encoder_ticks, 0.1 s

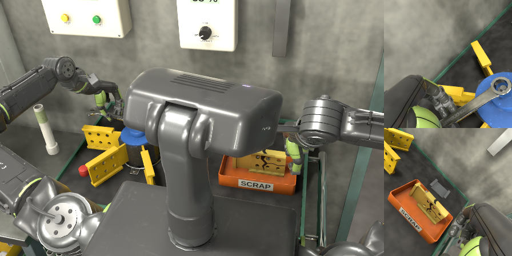R joints 114 51 -84 139 82 -84 75, 357 -119 1142, 1 0 -100, 97 26 1, 14, tips 17 26 107, 18 68 108, 6 43 74, -10 41 66, -21 39 59. L joints 119 72 -117 87 110 -55 -5, 523 396 1080, -5 -13 -99, -95 31 0, 13, tips 15 -35 124, 24 -62 126, 6 -63 125, -10 -43 56, -22 -42 51. Torso joints 459. Base. Camera -322 -124 1762, 75 25 -62, 27 -96 -6
3343,2629,1088,3626,2980,1092,2903,14,17,26,107,18,68,108,6,43,74,-10,41,66,-21,39,59,3403,2866,712,3042,3297,1426,1987,13,15,-35,124,24,-62,126,6,-63,125,-10,-43,56,-22,-42,51,459,0,0,2048

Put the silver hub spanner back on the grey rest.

3343,2629,1088,3626,2980,1092,2903,14,17,26,107,18,68,108,7,43,74,-10,40,66,-21,40,59,3412,2865,719,3040,3297,1411,1991,1,17,-53,117,22,-51,122,6,-54,122,-11,-43,55,-22,-41,52,459,0,0,2048
